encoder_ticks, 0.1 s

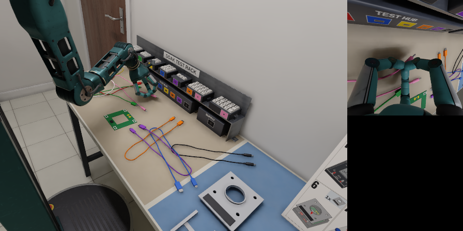R joints -25 4 105 -6 -74 133, 472 78 28, 29 -48 -83, -53 -80 28, 1, tips 0 -10 137, 5 3 135, -9 5 136. Torso joints 692. Base. Camera -30 -603 554, 56 57 -60, 76 -64 9
1768,2090,3245,1982,1210,3562,1,0,-10,137,5,3,135,-9,5,136,692,0,0,2048

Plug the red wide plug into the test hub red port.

1771,2079,3280,2010,1183,3519,0,0,-4,132,-1,0,131,-2,1,131,692,0,0,2048
